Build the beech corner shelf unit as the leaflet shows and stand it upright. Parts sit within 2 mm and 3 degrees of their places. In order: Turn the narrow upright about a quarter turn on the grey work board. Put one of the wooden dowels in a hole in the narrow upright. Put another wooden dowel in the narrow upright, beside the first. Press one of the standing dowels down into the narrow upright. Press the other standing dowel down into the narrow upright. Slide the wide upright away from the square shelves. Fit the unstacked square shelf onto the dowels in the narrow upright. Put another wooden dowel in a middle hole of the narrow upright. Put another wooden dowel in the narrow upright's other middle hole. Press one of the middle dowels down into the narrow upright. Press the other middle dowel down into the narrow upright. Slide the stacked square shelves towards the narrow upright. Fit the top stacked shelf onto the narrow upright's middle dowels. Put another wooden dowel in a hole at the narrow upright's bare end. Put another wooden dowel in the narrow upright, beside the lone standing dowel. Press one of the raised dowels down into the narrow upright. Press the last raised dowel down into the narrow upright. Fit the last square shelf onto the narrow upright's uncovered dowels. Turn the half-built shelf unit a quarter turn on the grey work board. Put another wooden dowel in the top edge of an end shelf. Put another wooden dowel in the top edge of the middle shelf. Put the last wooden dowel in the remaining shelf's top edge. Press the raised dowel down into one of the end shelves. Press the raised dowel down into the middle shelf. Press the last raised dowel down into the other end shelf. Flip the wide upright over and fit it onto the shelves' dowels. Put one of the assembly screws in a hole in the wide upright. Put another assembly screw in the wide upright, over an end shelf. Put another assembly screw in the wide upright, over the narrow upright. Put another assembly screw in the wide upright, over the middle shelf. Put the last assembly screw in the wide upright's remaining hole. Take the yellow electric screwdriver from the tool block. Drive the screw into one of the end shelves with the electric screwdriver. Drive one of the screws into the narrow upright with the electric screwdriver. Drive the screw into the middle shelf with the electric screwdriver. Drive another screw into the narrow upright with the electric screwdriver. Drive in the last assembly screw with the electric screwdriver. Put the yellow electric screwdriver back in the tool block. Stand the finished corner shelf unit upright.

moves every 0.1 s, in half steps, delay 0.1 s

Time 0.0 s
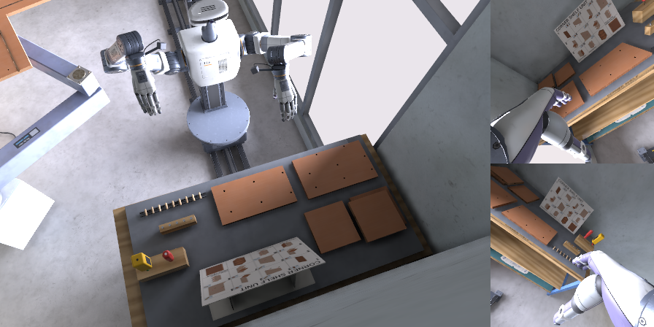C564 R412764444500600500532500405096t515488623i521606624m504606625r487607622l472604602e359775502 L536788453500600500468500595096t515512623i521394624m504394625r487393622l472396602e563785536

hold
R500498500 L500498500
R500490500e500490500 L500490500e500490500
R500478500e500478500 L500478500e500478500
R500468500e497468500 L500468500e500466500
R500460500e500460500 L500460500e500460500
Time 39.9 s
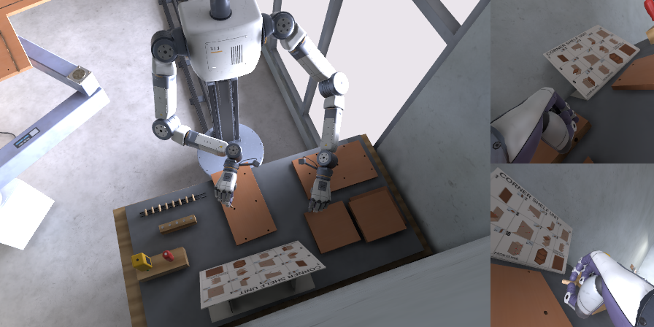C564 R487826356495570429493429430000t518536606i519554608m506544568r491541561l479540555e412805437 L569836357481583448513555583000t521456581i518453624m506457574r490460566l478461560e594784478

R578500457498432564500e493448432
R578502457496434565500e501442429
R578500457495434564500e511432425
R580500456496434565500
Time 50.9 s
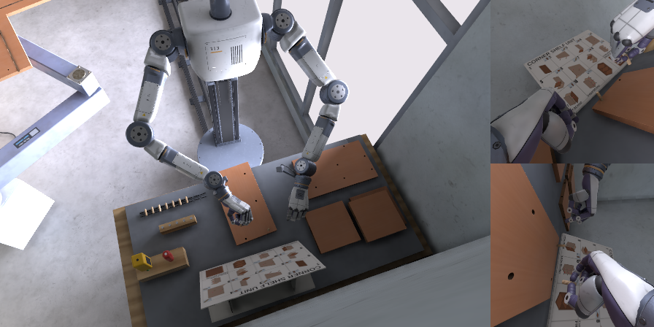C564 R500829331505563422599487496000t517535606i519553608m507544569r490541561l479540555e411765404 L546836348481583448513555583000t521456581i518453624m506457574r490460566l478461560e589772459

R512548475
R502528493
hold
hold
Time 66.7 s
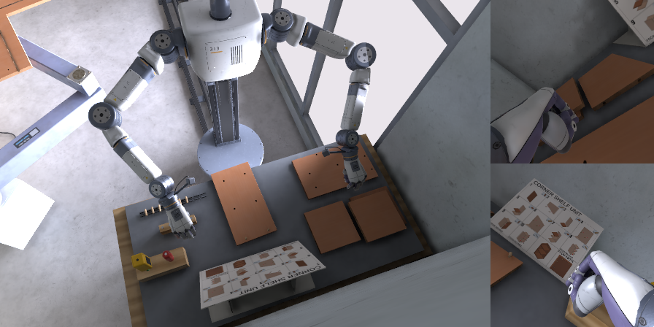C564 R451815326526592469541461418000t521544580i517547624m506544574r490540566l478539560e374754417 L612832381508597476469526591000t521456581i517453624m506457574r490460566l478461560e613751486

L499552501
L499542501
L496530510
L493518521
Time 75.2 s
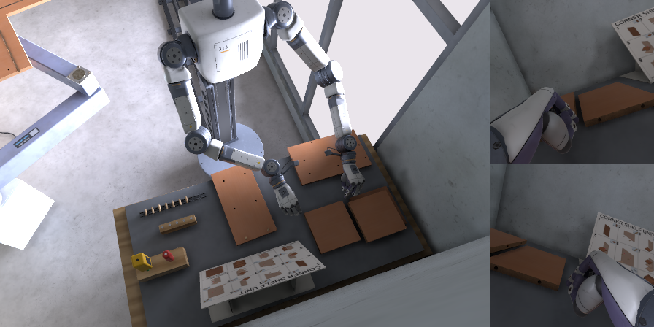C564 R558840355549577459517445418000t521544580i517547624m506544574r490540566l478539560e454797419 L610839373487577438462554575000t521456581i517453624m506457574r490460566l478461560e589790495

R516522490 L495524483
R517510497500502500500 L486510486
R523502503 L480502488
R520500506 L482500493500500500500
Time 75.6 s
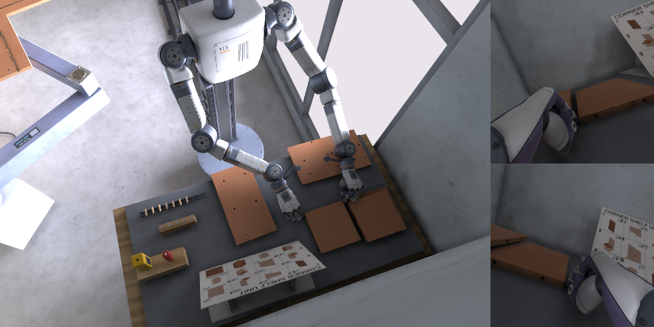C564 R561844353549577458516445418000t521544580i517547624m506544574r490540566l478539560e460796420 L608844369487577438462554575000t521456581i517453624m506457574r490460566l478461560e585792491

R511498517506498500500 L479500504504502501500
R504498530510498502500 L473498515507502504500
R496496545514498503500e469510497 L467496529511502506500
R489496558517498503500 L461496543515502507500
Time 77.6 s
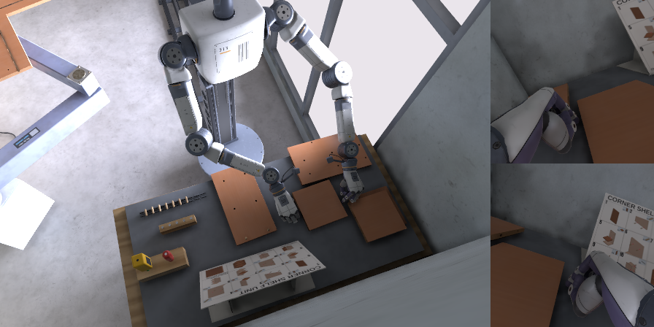C564 R557843349545585471519460411000t521544580i518546624m506544574r490540566l478539560e456792415 L609843367483585450460540582000t521456581i518455624m506457574r490460566l478461560e594777483

hold
hold
hold
hold
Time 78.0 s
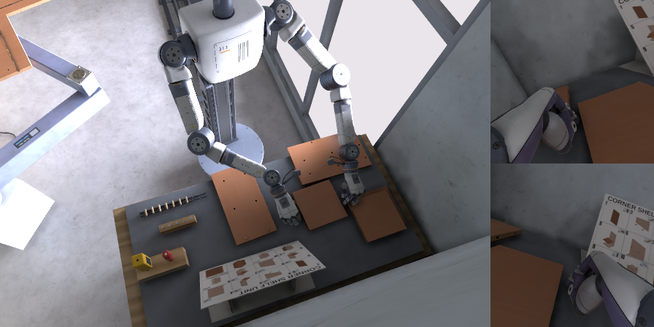C564 R557842348545585471519459411000t521544580i517548624m506544574r490540566l478539560e456792415 L609842367483585450460541582000t521456581i518455624m506457574r490460566l478461560e594777483

R510506502500498500500 L493506501500498500500
R520510506500496500500 L489510503500494500500
R524508507500496500500 L483508500
R518504507 L483504497
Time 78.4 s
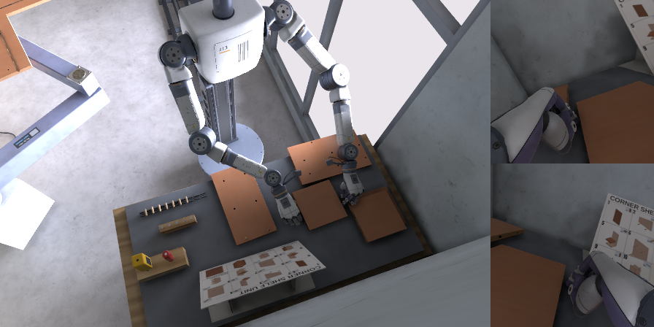C564 R559844349545585472521459411000t521544580i517548625m506544574r490540566l478539560e459792416 L608843367484585449458541581000t521456581i518455624m506457574r490460566l478461560e593778484

R517500506 L480502494i499498501
R518498507i500499500 L476502493r499499500
R525498509 L472502488i499498501
R531496512 L468500487
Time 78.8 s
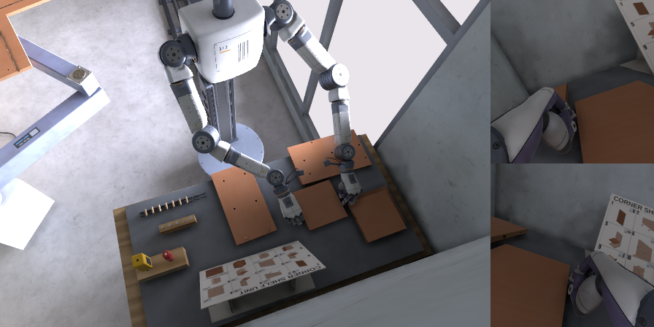C564 R561844349544585471520459411000t521544580i517549625m506544574r490540566l478539560e461792416 L607844367486585449457541580000t521456581i517451625m506457574r490460566l478461560e593778484

R529482516 L466486488
R525466520 L463468491
R521446527i501496499 L462448498i500503499
R518432536i501495498e479494484 L459436506i501504499
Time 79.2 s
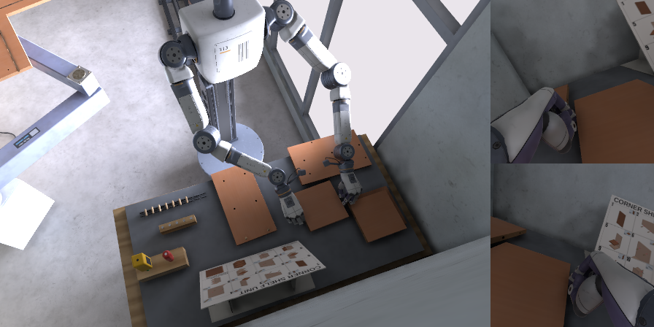C564 R561841349543586471520460411000t521544580i517552626m506544574r490540566l478539560e459792415 L606840367487585450456541580000t521456581i516448626m506457574r489459566l478461560e598773486

R515422547i501493498e472494483 L454430519i501505499
R512418558501494496500i501493498e469498485 L451426530i501506498
R507424571i502488496e469502491 L448430542500508506500e543436539
R502432579503494497500i502486496 L445436550501508507500i501507498
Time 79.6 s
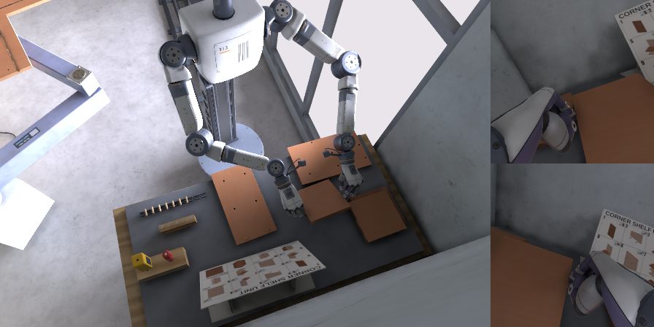C564 R559827356543585471519460411000t521544580i516556627m506544574r490540566l478539560e451791412 L604826374488585449455541580000t521456581i516446626m506457574r489459566l478461560e607762495

R499444585506492497500i503486495 L441448557503508506500i501508498
R499454585i503486495 L441460560i502509497
R500468581i503485495 L443474556i502512497
R502482576503494497500i503484494 L445484550501510507500
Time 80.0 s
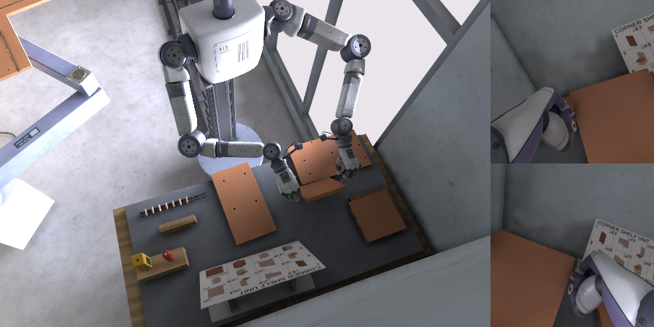C564 R554816369543586472520461410000t521544580i516553626m506544574r490540566l478539560e445794413 L599816387488586451455540580000t521456581i516444627m506457574r489459566l478461560e613755506

R505492568e494512511 L447492543i502514496
R505494559e497506506 L449492533i503516495
R504476541506496497500 L452474516500506506500i503517494
R503452520506498497500i502487495 L455450499500504506500i503517494e506468494
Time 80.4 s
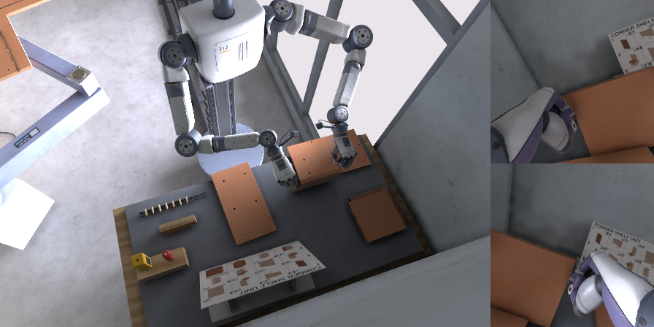C564 R551814379542586472519461410000t521544580i517549625m506544574r490540566l478539560e442795414 L596814397487586451454538580000t521456581i516446626m506457574r489459566l478461560e615752514

R500430500501500496500i502487495 L458432482499500504500i503517493
R495430486501500496500i502489495 L455434468500500503500
R487448457501500496500 L449452441500500503500i503516493
R483468428501500496500i500493497 L441472410499500504500i503515493
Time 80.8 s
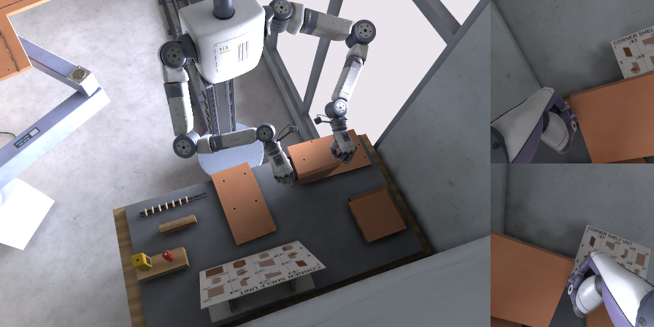C564 R546802376541587472516462409000t521544580i519541622m506544574r490540566l478539560e441791410 L593802394489587451451538578000t521456581i517453624m506457574r489459566l478461560e615746509

R477486405500502497500e476470473 L437488389499500504500i503514493e466506388
R477494402i501493497e476470473 L435494384500500503500i502510495e457504383
R473496406501500496500i499496498e475474477 L427496387499500501500i502509496e447508385
R463494416e471478484 L415496395497500503500i501508496e439512392
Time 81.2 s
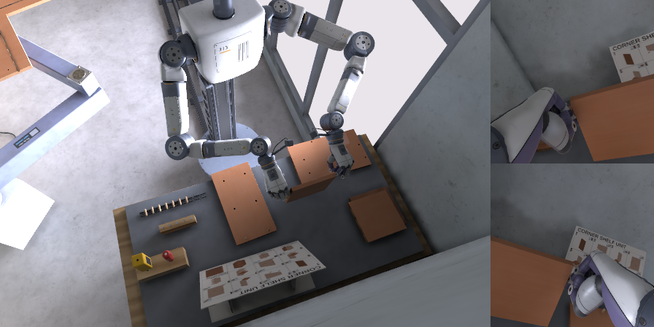C564 R539801354540587471514462408000t521543581i519541622m506544574r490540566l478539560e434786404 L586800373490587451448537577000t521456581i518459622m506457574r489459566l478461560e608747487

R442492434i499499499e449482488 L398494418i501507497e438514404
R420494452i500499500e428484495 L381494437i501505498e438514416
R409496466i499499500e415486501 L368496450i500504498e435516424
R409496472i499499500e415482507 L364494454i500506497e430514425
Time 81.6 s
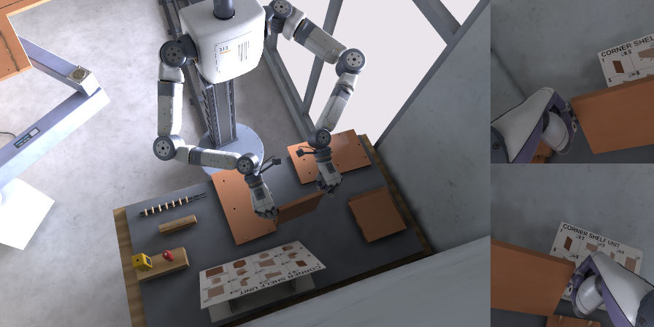C564 R523801339540587471513463408000t521543580i518546624m506544574r490540566l478539560e419782403 L569801357491587451447538576000t521457581i519458622m506457574r489459566l478461560e597750470

R407498473500498497500i500496499e415480510 L366496457i500506497e426514430
R410498473e418476513 L371498458i500505498e422512434
R420498478e430476514 L382500464e425512442
R434502483e443478513 L394500469i499502499e431510452
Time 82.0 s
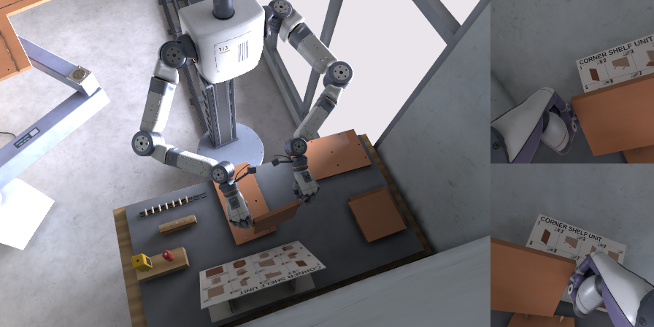C564 R501801331540587470512462408000t521544580i517551626m506544574r490540566l478539560e402777405 L547801349491586451447538576000t520457581i519458622m506457574r489459566l478461560e583752458

R445504486 L411502475i499500500e438512462
R459504492i501492497 L425504480e448512472
R482502498i501491497 L448500489i500502499e465506481
R501498504 Li500502499
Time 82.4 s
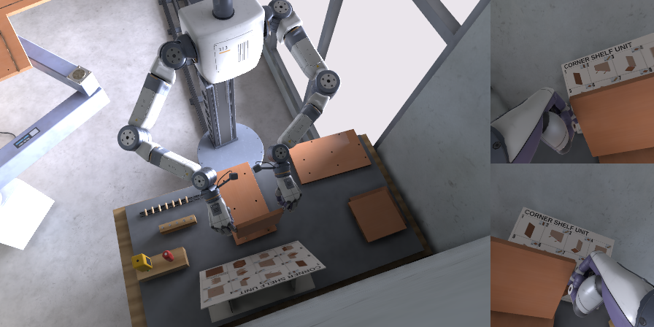C564 R488802327540587470513463408000t521544580i517550625m506544574r490540566l478539560e394773407 L534802344490586451447538576000t521456581i517453624m506457574r489459566l478461560e574754452

Ri501491497 Li500503499
Ri501491497 Li500504498
Li500505498
hold
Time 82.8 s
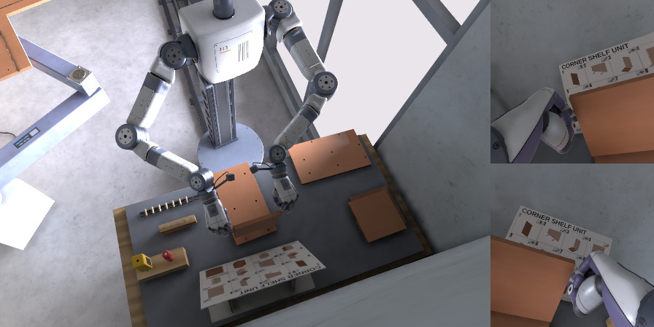C564 R488802327540587470513463408000t521544580i517546624m506544574r490540566l478539560e394773407 L533802344490586450447538576000t521456581i517450625m506457574r489459566l478461560e574754452

Li500504499
L482496498
Li500506498
Li501510497
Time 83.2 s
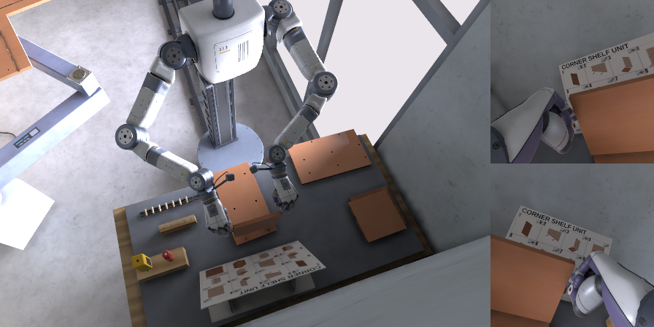C564 R488802326540587470513463408000t521544580i518545623m506544574r490540566l478539560e394773407 L533802344490586450447538576000t521456581i516447626m506457574r489459566l478461560e574754452

Li501510497
Ri500496498 Li501511496
Li501510496
Ri500496499 Li501510496
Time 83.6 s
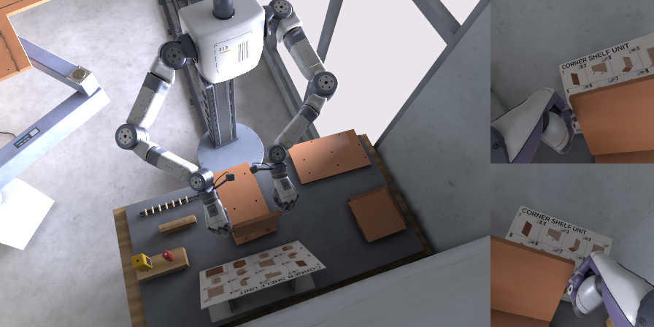C564 R488802326540587470513463408000t521544580i518545623m506544574r490540566l478539560e394773407 L533802344491586450447538576000t521456581i517451625m506457574r489459566l478461560e574754452

Ri500498499 Li501510496
Ri500497499 Li502510496
Ri500497499
Ri500495498 Li501507497
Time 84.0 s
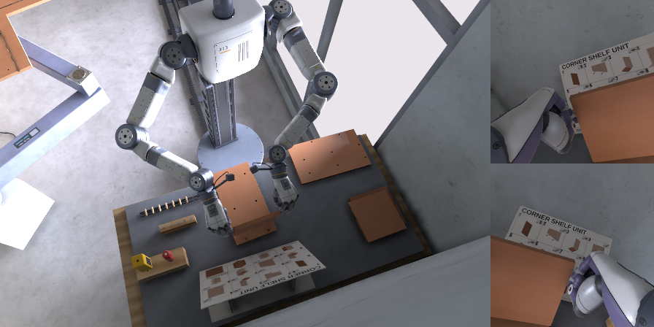C564 R488802326540587470513463408000t521544580i517549625m506544574r490540566l478539560e394773407 L533802344490586450447538576000t521456581i518455624m506457574r489459566l478461560e574754452

hold
Li501505498
R517498506 L482496495
R517500503 L485498493i500504498
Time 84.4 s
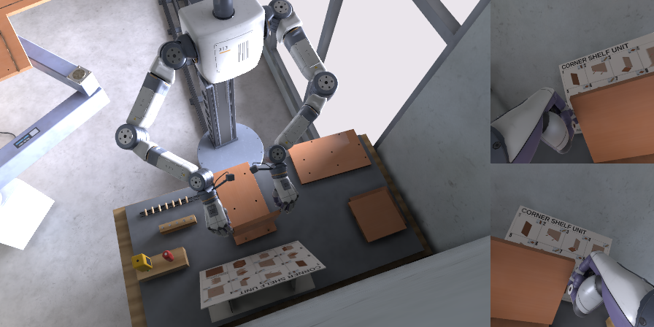C564 R488802326540587470513463408000t521544580i517550625m506544574r490540566l478539560e394773407 L533802344490586450447538576000t521456581i518455624m506457574r489459566l478461560e574754452

R518500502i501493497 L486500488i500504498
R520500500 L486500488i500503499
R518500499i501492497 L486498488i501506498
R518500499i501491497 L486498488i501507498
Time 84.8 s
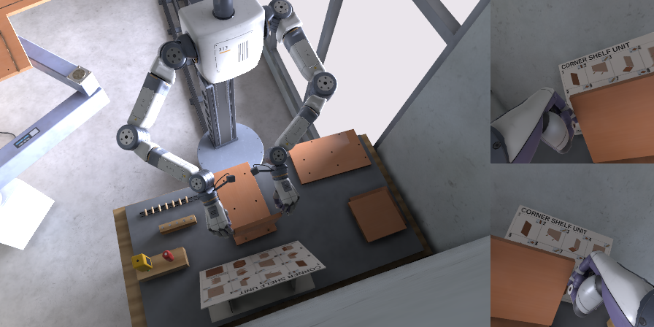C564 R489803325540587470513463408000t521544580i517549625m506544574r490540566l478539560e395773406 L534803342490586450447538576000t521456581i517452625m506457574r489459566l478461560e573755452

R518498499 L486498488i500506498
R518498499 L485498490
R518498502i501493497 L485498493
Li500504498
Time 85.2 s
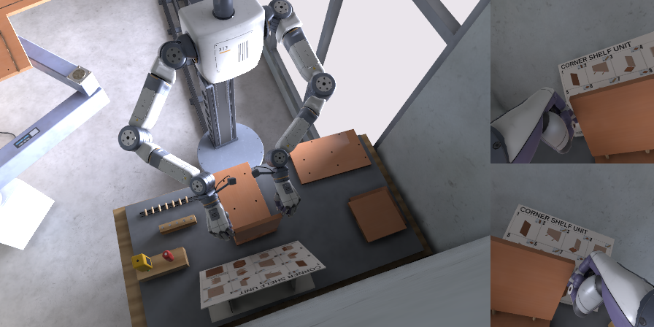C564 R489804323540587470513463408000t521544580i517546624m506544574r490540566l478539560e397774406 L535803340490586450447538576000t521456581i517452624m506457574r489459566l478461560e572755451

R515496507 L483496497i500505498
Ri500498499
hold
Ri500499500
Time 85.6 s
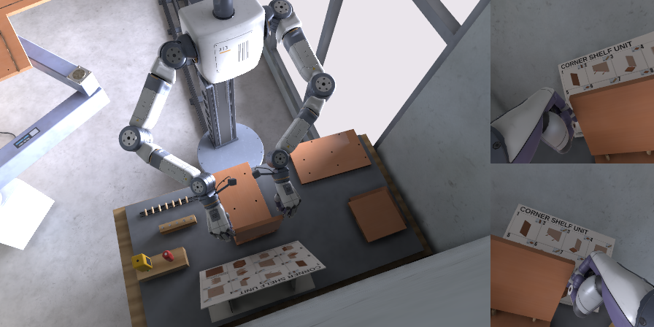C564 R490804323540587470513463408000t521543580i518545623m506544574r490540566l478539560e397774406 L535804340490586450447538576000t521456581i517450625m506457574r489459566l478461560e572755451

hold
Ri500497499
Ri500497499
Ri500497499 Li501508497
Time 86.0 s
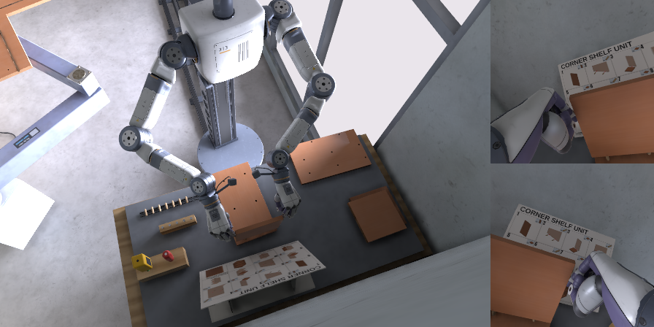C564 R490804323540587470513463408000t521544580i517546624m506544574r490540566l478539560e397774406 L535804340490586450447538576000t521456581i517450625m506457574r489459566l478461560e572755451

Ri500498499
Li501508497
L482496498i501509497
Ri500498499
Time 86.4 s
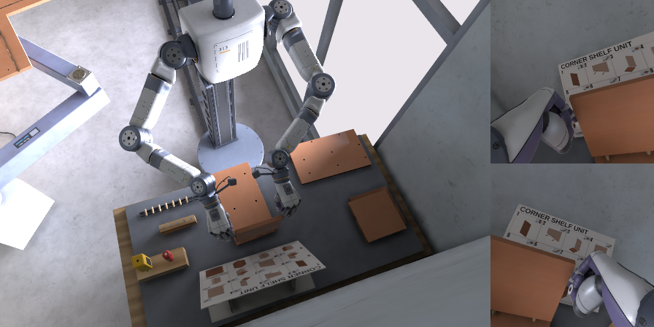C564 R490804323540587470513463408000t521544580i517547624m506544574r490540566l478539560e397774406 L535804340490586450447538576000t521456581i517451625m506457574r489459566l478461560e572755451

Ri500497499
Ri500498499
Ri500499500 L480496500
L479496501
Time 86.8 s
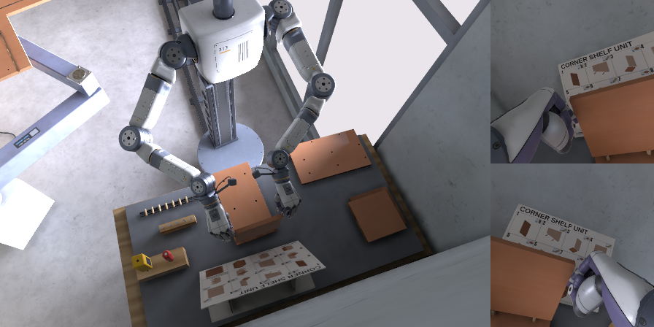C564 R489804323540587470513463408000t521544580i517547624m506544574r490540566l478539560e397774406 L535804340490586450447538576000t521456581i518455624m506457574r489459566l478461560e572755451

R515496510i500499500 L479496504
R514496512 L479496504
Ri500496498 L479496504
R513496510i501494498 L479496504
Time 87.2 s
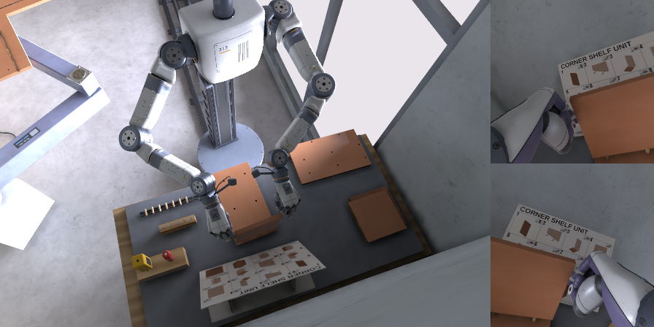C564 R489804323540587470513463408000t521544580i516552626m506544574r490540566l478539560e397774406 L535804341490586450447538576000t521456581i518455624m506457574r489459566l478461560e572755451

R513496510i500494498 Li500504498
R513496510i502489496
Ri502489496
Li500503499
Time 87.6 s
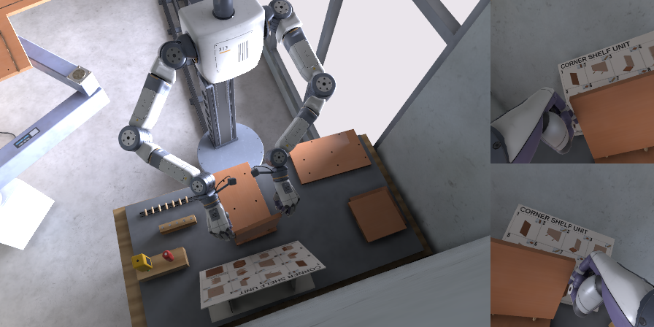C564 R489803323540587470513463408000t521544580i516552626m506544574r490540566l478539560e397774406 L534804341490586450447538576000t521457581i518456623m506457574r489459566l478461560e572755452

Ri502489496 Li500502499
Ri502489496
Li500502499
Ri501492497 L480494500
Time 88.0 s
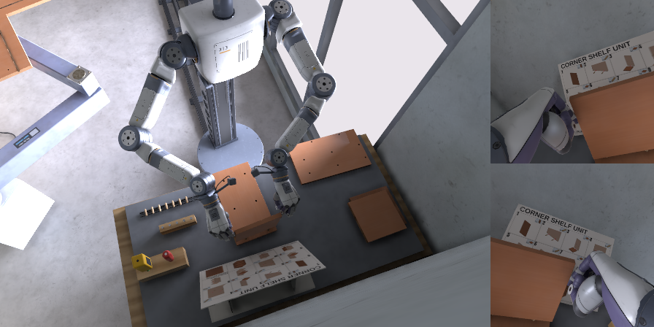C564 R489803323540587470513463408000t521544580i517548625m506544574r490540566l478539560e396774406 L534804341490586450447538576000t521457581i518455624m506457574r489459566l478461560e572755452

hold
R515498510 L482496498
hold
R515500510 L483498497i500502499
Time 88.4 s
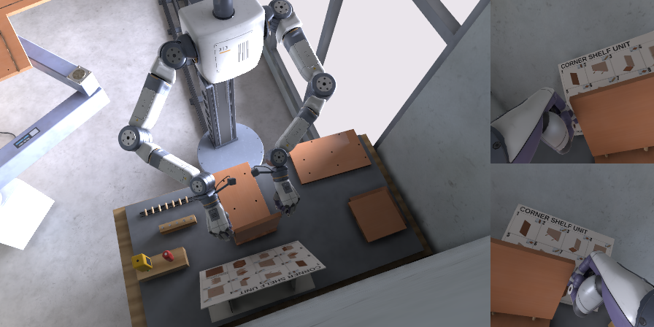C564 R489804323540587470513463408000t521544580i517548625m506544574r490540566l478539560e396774406 L535804341490586450447538576000t521457581i518455624m506457574r489459566l478461560e572755452

R515500510 L482498498
R515502510 L482500498
R514502509 L482502498i500501499
R514502509 L482502498
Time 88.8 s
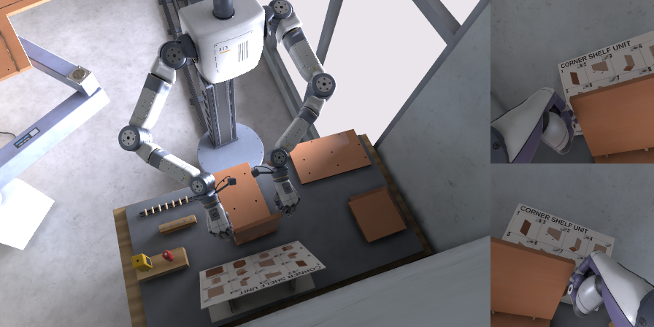C564 R489805323540587470513463408000t521544580i517548625m506544574r490540566l478539560e396774406 L535805341490586450447538576000t521457581i518455624m506457574r489459566l478461560e572756452

R514502509 L480502500
R515502510 L480502500
R514504512 L480504503
R514504512 Li500501500
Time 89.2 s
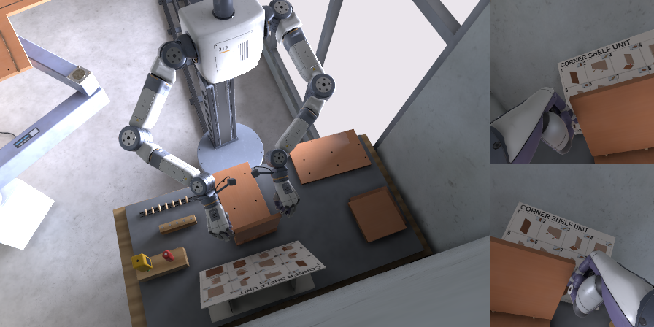C564 R489805324540587470513462408000t521544580i517548625m506544574r490540566l478539560e396775407 L534805341490586450447538576000t521457581i518455624m506457574r489459566l478461560e572757452

R515504510 L482506498
Li499500500
R515502510 L482500498i499499500
hold
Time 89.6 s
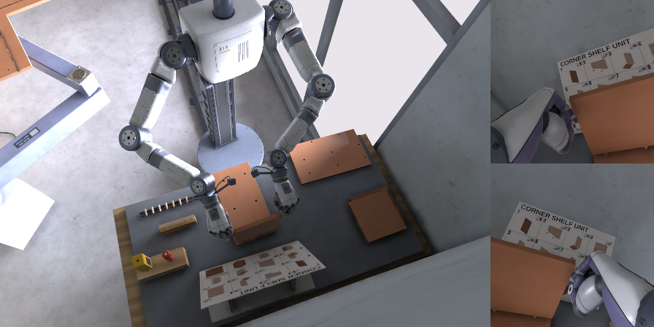C564 R489806324540586470513462408000t521544580i517548625m506544574r490540566l478539560e396775407 L534806342490586450447538576000t521456581i517453624m506457574r489459566l478461560e572757452

hold
Li499499500
Li499498500
hold
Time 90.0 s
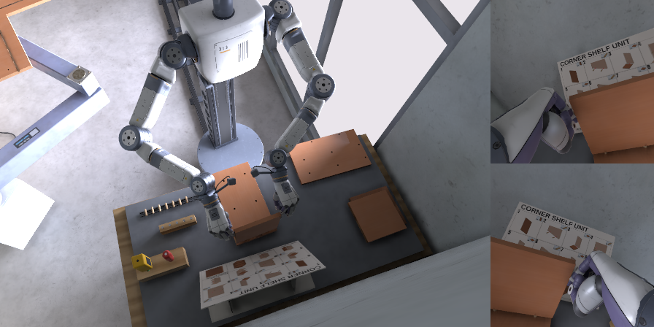C564 R489806324541586470512462408000t521544580i517549625m506544574r490540566l478539560e396775407 L534806342490586450447538576000t521456581i517452624m506457574r489459566l478461560e572757452

hold
R500494497501488499500 L500492497500512503500e513484502
R485480487501478499500 L517478497500520503500i499498500
R479442484500482497500i501492497 L523440498500518500500
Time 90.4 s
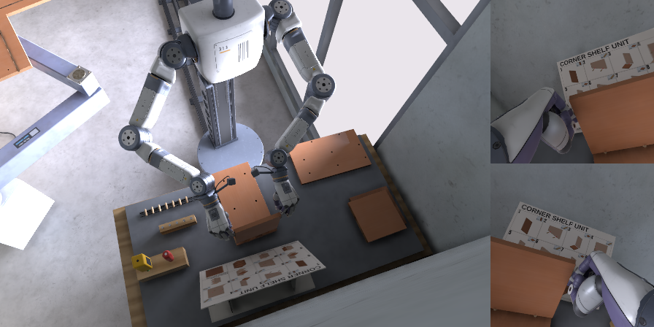C564 R488805324542586473517463409000t521544580i518545624m506544574r490540566l478539560e394771406 L535805342487586451451537579000t521456581i517453624m506457574r489459566l478461560e575754453

R482412490497488500500i500498499 L517414500500512497500
R506414503491480506500i500502501 L494412497499518490500i500498501e518440499
R528438512484466512500i500502501 L476436493496530482500e506446494
R551470518478452518500 L461468485495542472500e490456487
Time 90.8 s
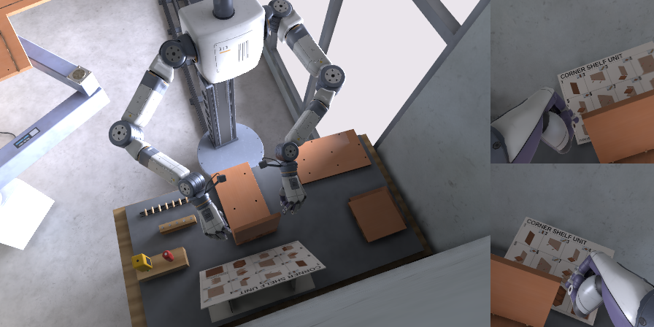C564 R488790323544586475531460414000t521543580i518544623m506544574r490540566l478539560e391762403 L536790341485587452463540584000t521456581i517453624m506457574r489459566l478461560e580743453

R558492516474446519500i499502501 L455494479493546467500i500499500e480466486
R546512513477454517500i499502501 L461514482496538473500e476486484
R528522509486470511500 L475524491497526483500e483498491
R513530507494484506500i500502501 L487528498497512491500i499498501
